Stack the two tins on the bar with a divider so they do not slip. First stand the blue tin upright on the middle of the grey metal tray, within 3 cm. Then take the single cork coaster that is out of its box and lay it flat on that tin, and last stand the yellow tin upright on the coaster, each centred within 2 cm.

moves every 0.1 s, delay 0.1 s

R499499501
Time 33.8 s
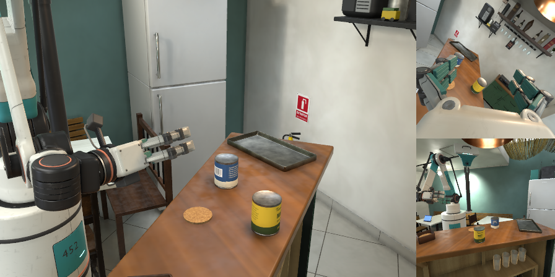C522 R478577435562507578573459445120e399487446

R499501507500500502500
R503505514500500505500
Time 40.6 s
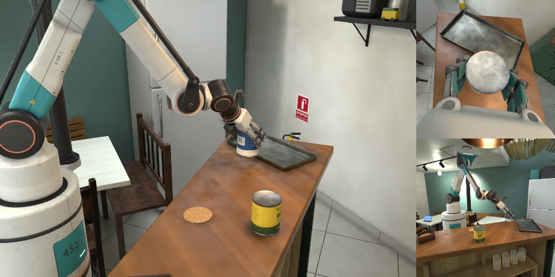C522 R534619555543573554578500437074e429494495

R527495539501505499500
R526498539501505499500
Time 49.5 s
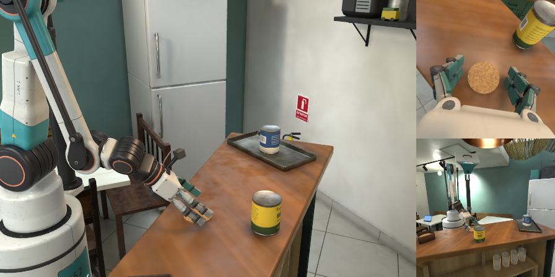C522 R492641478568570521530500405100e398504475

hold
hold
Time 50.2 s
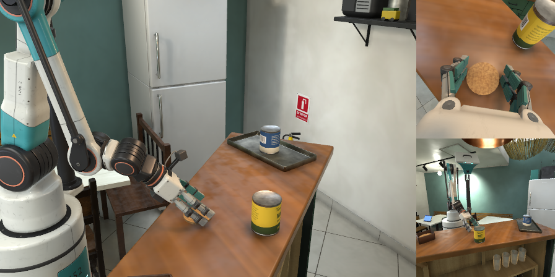C522 R492641478567571521530500405078e399504475

R500500500501500499490
R500500500501500499490
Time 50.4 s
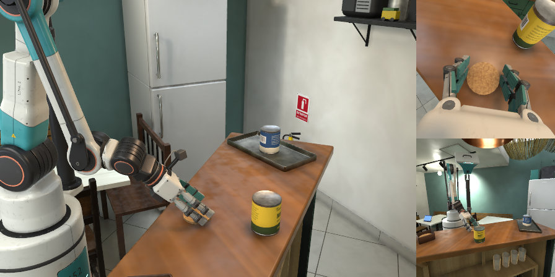C522 R492641478567571521530500405078e399504475

R500500500500500500490
hold
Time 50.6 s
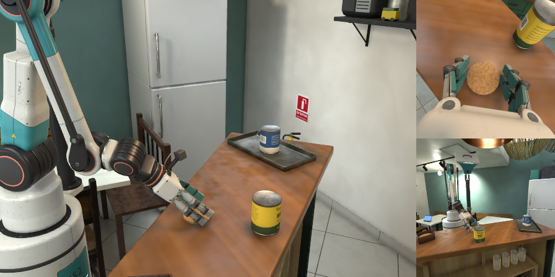C522 R492641478568570521530500405078e399504475

hold
hold
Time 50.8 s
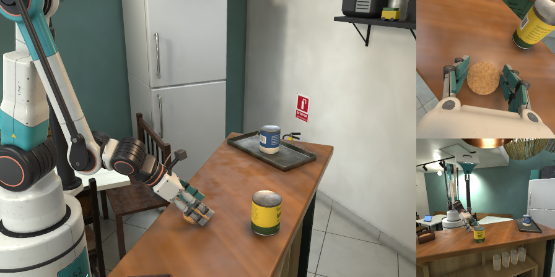C522 R492641478567571521530500405078e399504475

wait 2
R501492500
R505483500
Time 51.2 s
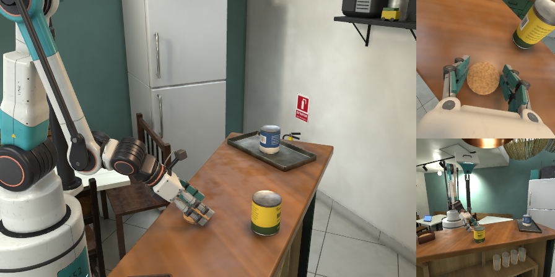C522 R493641478567571521530500405078e399504475

R511473501
R519467501
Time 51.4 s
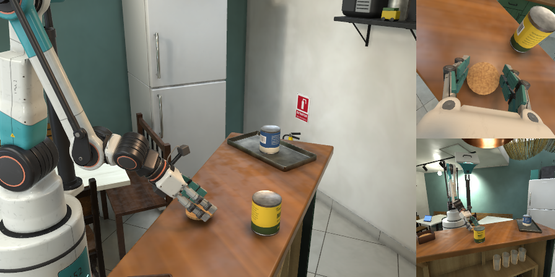C522 R495637478567571521530500405078e393503476

R528465501500499499500
R535464501
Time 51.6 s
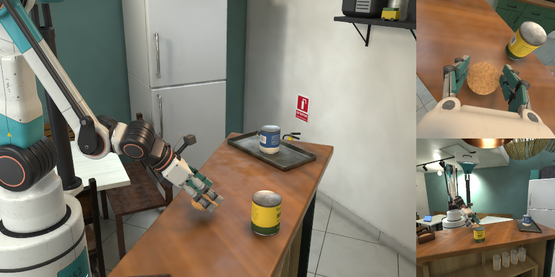C522 R500629478567571521530500405078e384502478

R539466501
R540468502501499499500
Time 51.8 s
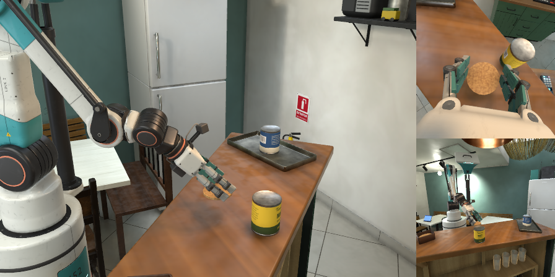C522 R508622479566572522531500405078e381502479

R542470504
R543472506500499499500
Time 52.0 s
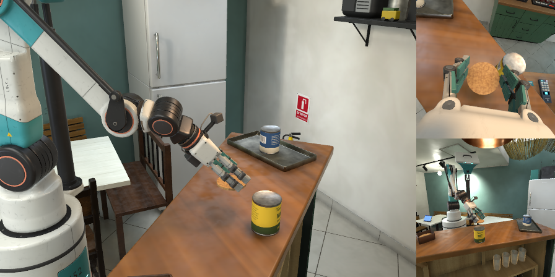C522 R518615479566572523532501405078e382502478

R544475508
R545479510500499499500
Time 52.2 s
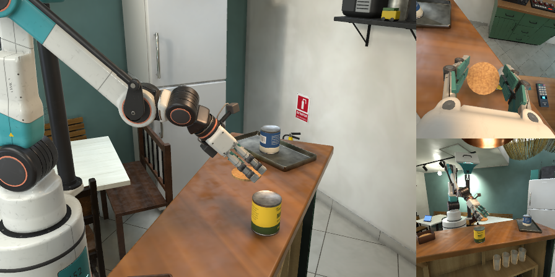C522 R528609481566572523532500405078e386502478

R545483514500498499500
R544487519501497499500
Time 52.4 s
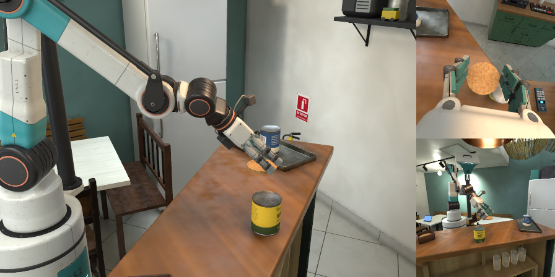C522 R538605484566572523533500406078e392503478

R540492526501497499500
R536496533500496499500
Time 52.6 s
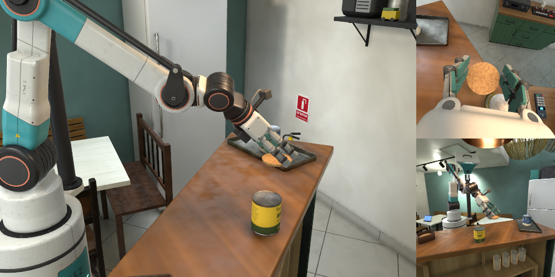C522 R548603488565572525536501407078e399504478

R530498539500495499500
R524500543500495499500
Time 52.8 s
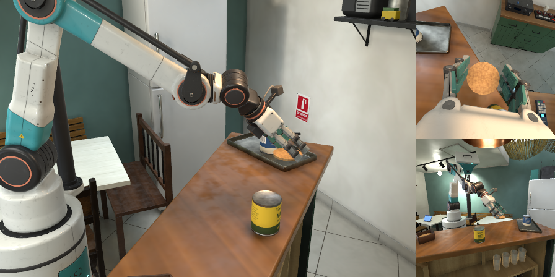C522 R557603497564572527539500408078e407506479

R518501547501495499500
R512501549501494499500
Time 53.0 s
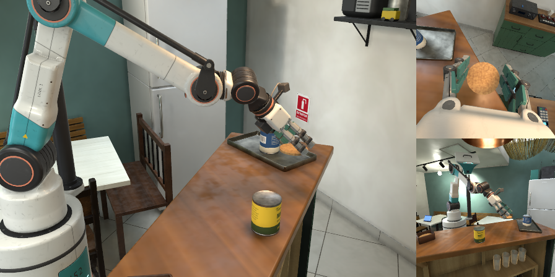C522 R562603507563572529542500409078e412508481

R507501550500493499500
R503501551500494500500
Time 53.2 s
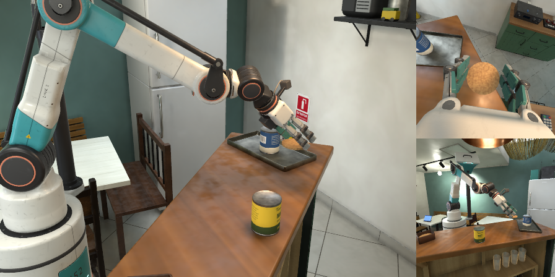C522 R565604518562571532546500411078e416510483

R500501552501494500500
R498501552501494499500
